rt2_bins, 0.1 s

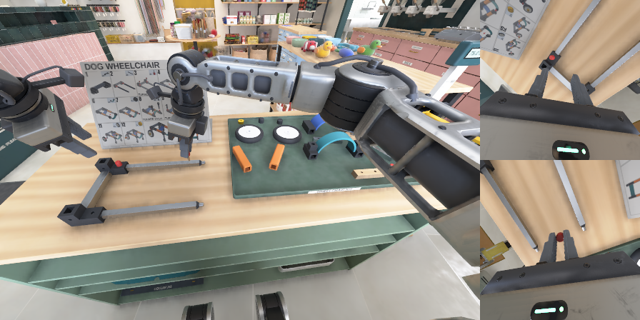R 484 96 116, 6 25 -97, 97 -23 0, 15. L 467 309 173, 39 0 -92, -83 -42 -35, 44. Base. Head -7 43. Camera 122 -10 407, 72 -9 -69, -12 -99 0

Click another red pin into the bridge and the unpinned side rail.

0 128 132 128 129 129 126 255 128 128 128 128 128 128 152 128 128 128 128 128
